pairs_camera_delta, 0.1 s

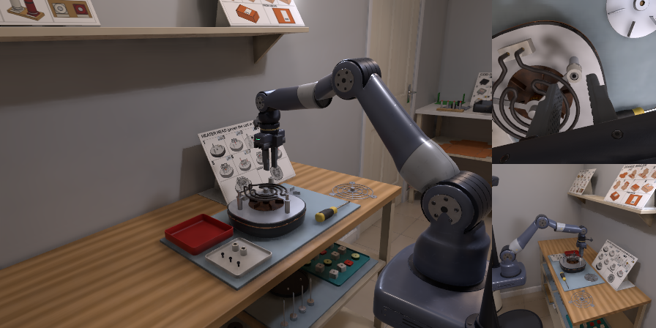R 85 5 1222, 5 94 32, 71 -26 66, 30. Base. Camera 571, -5 -95 -31

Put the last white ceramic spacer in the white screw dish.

position x=+1 y=+6 z=+1 | base forward=+0 left=+0 turn_left=+0.0
